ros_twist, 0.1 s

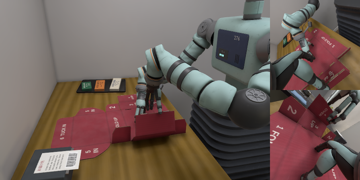R 447 -28 13, 2 2 -100, 47 88 3, 81, tips 13 -7 103, 18 86 105, 3 87 105. L 429 106 129, -4 34 -94, -10 93 34, 81, tips 13 9 104, 18 -88 105, 3 -88 105. Base. Camera 620 701 481, -18 -90 -40, -98 19 0

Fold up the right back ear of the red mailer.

right_twist: {linear: {x: 0.000, y: 0.000, z: 0.000}, angular: {x: 0.00, y: 0.00, z: 0.00}}
right_gripper: {position: 0.066}
right_thumb: {thumb_x: 0.049, thumb_y: -0.050, thumb_z: 0.020}
right_index: {index_x: 0.000, index_y: 0.000, index_z: 0.000}
right_middle: {middle_x: -0.010, middle_y: 0.030, middle_z: -0.010}
left_twist: {linear: {x: 0.000, y: 0.000, z: 0.000}, angular: {x: 0.00, y: 0.00, z: 0.00}}
left_gripper: {position: 0.081}
left_thumb: {thumb_x: 0.000, thumb_y: 0.000, thumb_z: 0.000}
left_index: {index_x: 0.000, index_y: 0.000, index_z: 0.000}
left_middle: {middle_x: 0.000, middle_y: 0.000, middle_z: 0.000}
cmd_vel: {linear: {x: 0.000, y: 0.000}, angular: {z: 0.00}}
